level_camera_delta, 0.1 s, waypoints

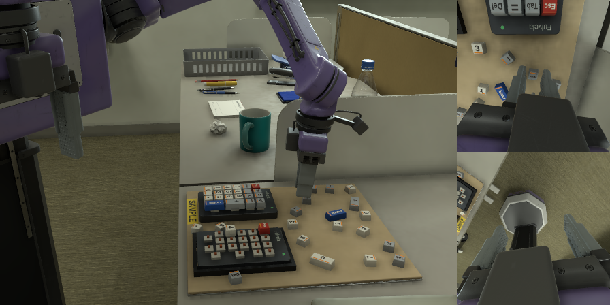R -205 196 421, 0 100 0, -57 0 -82, 94. L 144 423 790, -8 100 1, 10 0 100, 26. Base. Camera 466, 0 40 91, 100 1 0

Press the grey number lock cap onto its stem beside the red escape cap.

R500500500 L503524501500497499500 B501500500
